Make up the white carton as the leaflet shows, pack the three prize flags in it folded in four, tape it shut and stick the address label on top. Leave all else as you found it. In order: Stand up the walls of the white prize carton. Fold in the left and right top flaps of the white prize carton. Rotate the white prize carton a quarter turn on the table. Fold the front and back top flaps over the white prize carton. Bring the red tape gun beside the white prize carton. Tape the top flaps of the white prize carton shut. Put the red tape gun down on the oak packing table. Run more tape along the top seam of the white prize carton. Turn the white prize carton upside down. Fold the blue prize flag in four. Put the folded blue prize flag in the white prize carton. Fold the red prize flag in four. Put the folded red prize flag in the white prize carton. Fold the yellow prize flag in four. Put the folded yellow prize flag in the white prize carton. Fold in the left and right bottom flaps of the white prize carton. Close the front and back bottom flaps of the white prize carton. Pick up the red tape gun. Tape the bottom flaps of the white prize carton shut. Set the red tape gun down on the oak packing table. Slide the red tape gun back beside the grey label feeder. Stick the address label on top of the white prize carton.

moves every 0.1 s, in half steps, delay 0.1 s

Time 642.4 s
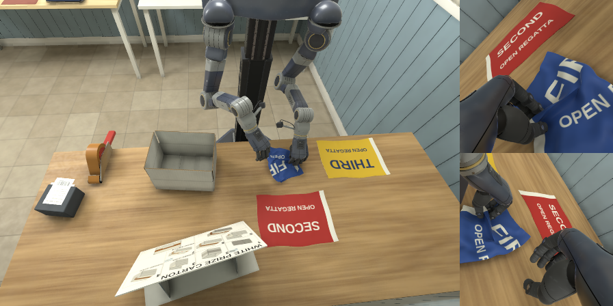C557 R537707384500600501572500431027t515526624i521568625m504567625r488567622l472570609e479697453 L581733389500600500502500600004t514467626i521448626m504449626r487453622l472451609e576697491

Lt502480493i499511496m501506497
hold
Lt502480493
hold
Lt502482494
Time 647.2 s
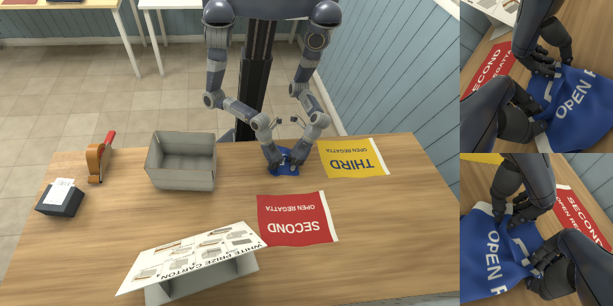C557 R557733386501600500563500422013t515532624i521560626m504560625r488556622l472560609e483698457 L581732389500600500559500581001t515464625i521449626m504449626r487453622l472451609e595699483

Rt500505500i500494500m500495500r500494499l501495500
Rt500505500i500495500m500495500r500495500l500495500
Rt500506500i500493499m500495500r500496500l500495500
R498502504t500507499i500492498m500495500l500495500
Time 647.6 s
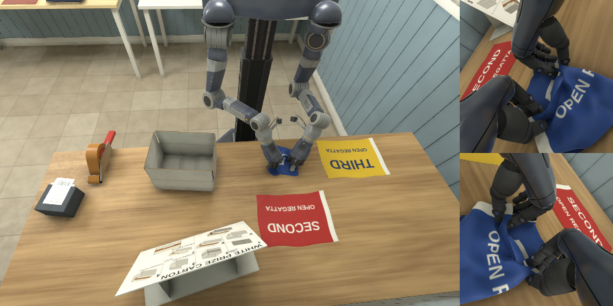C557 R557733386501600500563500422003t515537625i522555626m504554625r488549622l472553609e483698457 L581732389500600500559500581001t515464625i521449626m504449626r487453622l472451609e595699483

Rt500507499m500495500
Ri499498499
Rt500510497i499495498m500498499
Rt501516495i498491497m501497498
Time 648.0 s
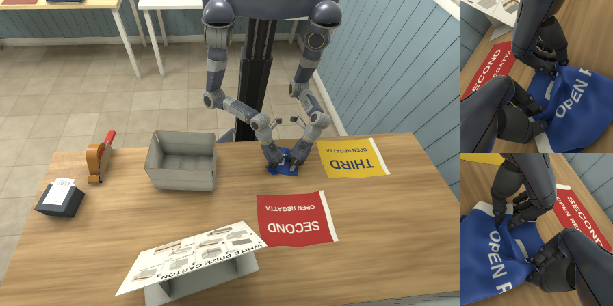C557 R557733386500600500563500422000t515538626i522553626m504551626r488547621l472549609e483698458 L581732389500600500559500581001t515464625i521449626m504449626r487453622l472451609e595699483

Rt501519493i498489496m501496497
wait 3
R497504500
hold
hold
R498488501498498501500 L501486502
R496472501498496501500 L501472502
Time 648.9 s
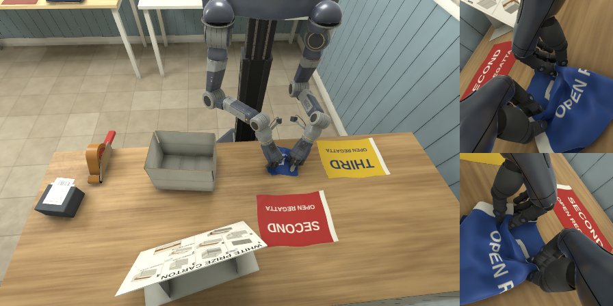C557 R557733387501600501563500422000t515539625i520553626m504551625r488547621l472549609e483698457 L581732389500600500559500581001t515464625i521448626m504449626r487453622l472451609e595699483

R496462501500494500500i500488496 L501466502
R497462502500494500500 L501466502
R498462501498494501500 L503464500
R497462500498494501500 L503466500
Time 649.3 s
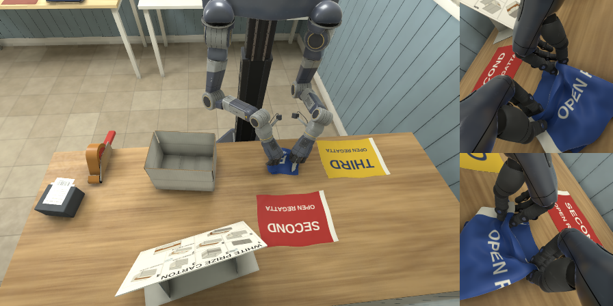C557 R556726387500600500566500425000t516540625i522553627m504551625r488547621l472549609e483697455 L581725389500600500559500581000t516464625i521448626m504449626r487453622l472451609e598699481

R497462502500494500500 L503466500
R497466502 L504470502
R496478501500498500500 L502480503
hold
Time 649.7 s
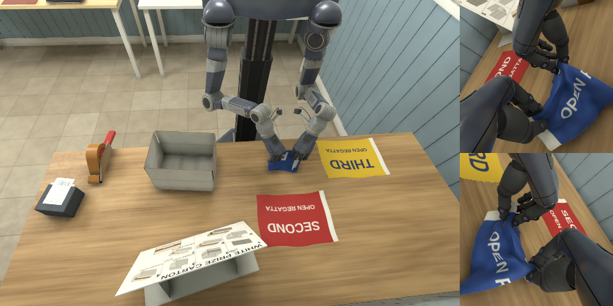C557 R556717387500600500569500428000t516540625i522553627m504551625r488547621l472549609e483696451 L582717389500600500559500581000t516464625i521448626m504449626r487453622l472451609e604699478

hold
R497500500
hold
R497498500 L503498500
R497476500 L503476500e529496485
R498446501 L500448500
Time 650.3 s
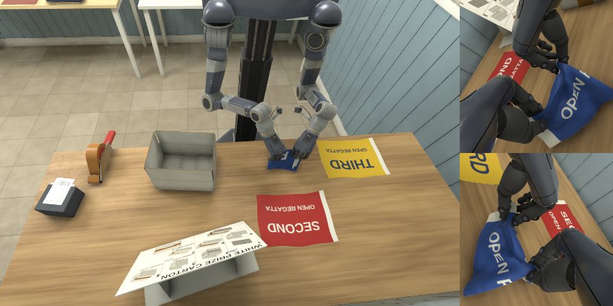C557 R556717387500600500569500428000t516540625i522553627m504551625r488547621l472549609e483696451 L582717389500600500559500581000t516464625i521448626m504449626r487453622l472451609e604699477

R500430503 L501434502
R500428503 L501430502
R496430501503500500500 L500428500503500500500
R496430501506500501500 L496428498506500501500
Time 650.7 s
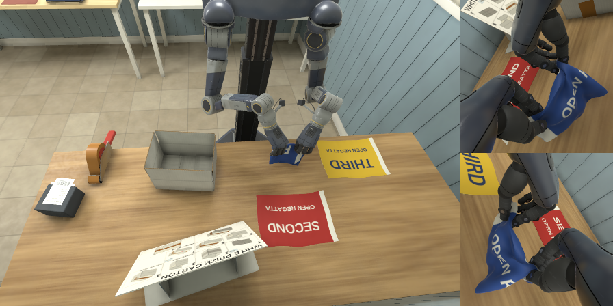C557 R556704387500600499569500428000t516540625i522553627m504551625r488547621l472549609e483693442 L582704389500600500559500581000t516464625i521448626m504449626r487453622l472451609e615696469

R492428499508500501500 L493430498508500501500
R488428497511500502500 L492430496510500500500
R486430495511500502500e507456437 L489430496513500500500
R488430497513500500500e507452440 L489430496514500502500
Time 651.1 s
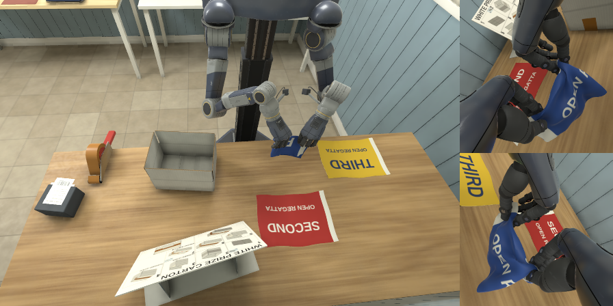C557 R555686386499600506569505428000t516540625i522553627m504551625r488547621l472549609e486684426 L580686388499600506559495580000t516464625i521448626m504449626r487453622l472451609e627685449

R486428495513500500500 L489430496513500500500e528440428
R488428497513500500500 L490430497513500500500e536428432
R488430497514500502500e504444446 L490430497513500500500e541418438
R488430497514500502500e489432443 L490430497514500502500e539412445
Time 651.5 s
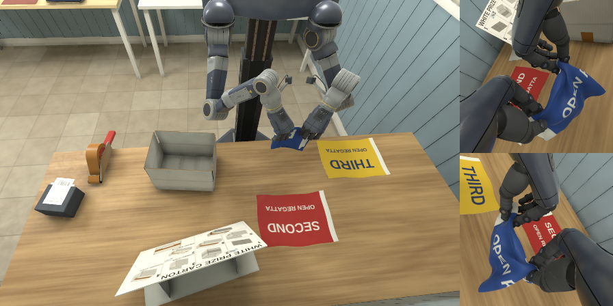C557 R552673385499599514569511429000t516540625i522553627m504551625r488547621l472549609e488676418 L578673387499599515559489580000t516464625i521448626m504449626r487453622l472451609e632675438

R486428495513500500500e480426447 L489430496514500502500e535408453
R486432495513500500500e478426454 L488432497513500500500e528408461
R489454498e483448471 L492454499508500501500e517438477
R493482500504500499500 L497482502
